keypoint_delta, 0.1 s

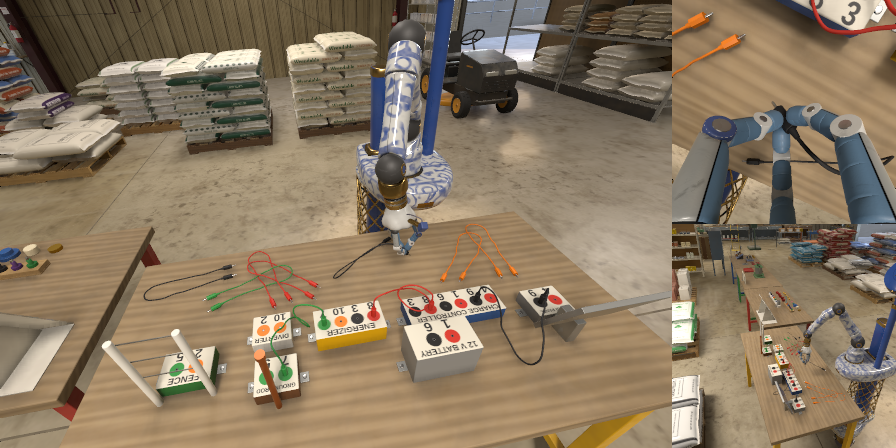R 162 586 659, 19 98 -5, -98 19 -6, 8, tips 0 -10 144, 12 4 145, -12 4 145. Base. Camera 714, -3 60 80, 100 6 0

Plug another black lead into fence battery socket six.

R549473443419510496434495496t500501500i489498495m511499495 B500500500
